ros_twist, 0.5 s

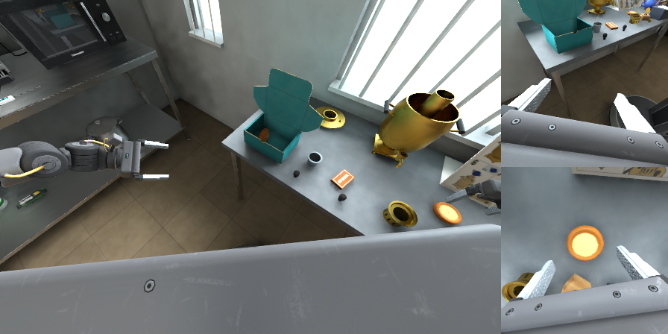R 246 -773 871, 0 0 -100, -44 -90 0, 105. L 480 268 936, 18 -86 -48, -98 -10 -18, 110. Base. Camera 119 -6 1426, 53 -5 -85, -9 -100 0

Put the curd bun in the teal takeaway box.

right_twist: {linear: {x: 0.000, y: -0.001, z: -0.127}, angular: {x: 0.00, y: 0.00, z: -0.01}}
right_gripper: {position: 0.105}
left_twist: {linear: {x: 0.000, y: 0.000, z: 0.000}, angular: {x: 0.00, y: 0.00, z: 0.00}}
left_gripper: {position: 0.110}
cmd_vel: {linear: {x: 0.000, y: 0.000}, angular: {z: 0.000}}
